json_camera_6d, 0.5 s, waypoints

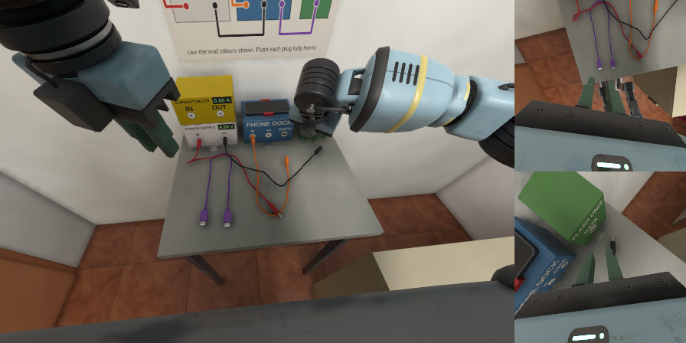R 162 -110 530, 26 20 94, 84 43 -33, 21. L -134 -37 250, 4 48 88, 94 26 -19, 21. Base. Head -5 52. Camera 425, 0 -62 -79
{"right": {"position": [0.162, -0.110, 0.530], "rotation": [0.476, -0.878, 0.058, 0.840, 0.434, -0.327], "gripper": 0.021}, "left": {"position": [-0.134, -0.037, 0.250], "rotation": [0.324, -0.837, 0.440, 0.945, 0.265, -0.193], "gripper": 0.021}, "base": [0.000, 0.000, 0.000], "head": [-0.088, 0.906]}

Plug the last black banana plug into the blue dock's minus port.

{"right": {"position": [0.194, -0.100, 0.544], "rotation": [0.592, -0.806, 0.029, 0.742, 0.530, -0.412], "gripper": 0.021}, "left": {"position": [-0.134, -0.038, 0.251], "rotation": [0.324, -0.837, 0.441, 0.945, 0.265, -0.192], "gripper": 0.021}, "base": [0.000, 0.000, 0.000], "head": [-0.088, 0.906]}
